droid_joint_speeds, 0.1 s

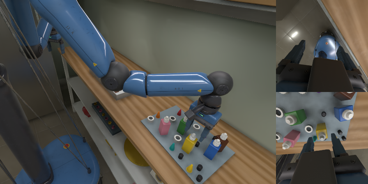R joints 47 32 71 0 -103 -52, 449 -612 120, 0 0 -100, 8 -100 0, 52. L joints 58 -12 127 0 -113 -17, 227 449 116, 3 4 -100, 66 -75 -1, 94. Torso joints 784. Base. Camera 10 -745 555, 55 61 -57, 78 -61 10

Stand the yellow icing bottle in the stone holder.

[0.00, -0.02, -0.36, 0.00, 0.39, 0.00, 0.44, 0.00, 0.00, -0.01, 0.00, 0.00, 0.00, 0.00, 0.000, 0.000, 0.000, 0.00]
